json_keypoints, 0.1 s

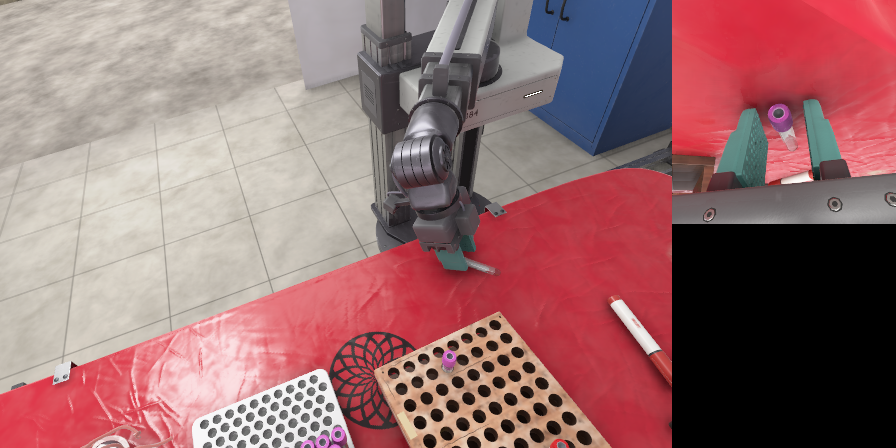R 466 -263 20, 28 24 -93, -64 77 0, 32. Camera 817 -530 561, -67 14 -72, 34 93 -13
{"arm": {"points": [432.3, -292.0, 131.5, 483.0, -282.5, 20.2, 449.8, -243.0, 20.4]}}

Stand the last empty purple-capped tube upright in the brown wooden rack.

{"arm": {"points": [432.3, -292.0, 131.4, 472.9, -270.4, 20.1, 460.0, -255.1, 20.2]}}
